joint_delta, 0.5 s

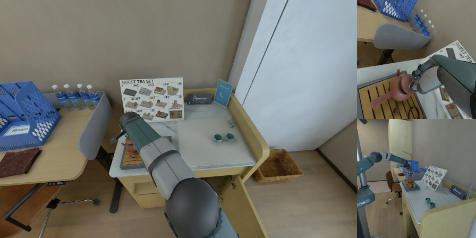R joints -96 51 57 35 -1, -28 747 135, 1 2 -100, -11 99 1, 5, tips 16 33 125, 25 53 126, 6 53 125. Torso joints 630. Base. Head 60 45. Camera -19 244 695, 35 62 -70, 87 -50 0

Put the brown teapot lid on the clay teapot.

R500504513481504495t502504499i498498499m500499499 B500500500 E499500
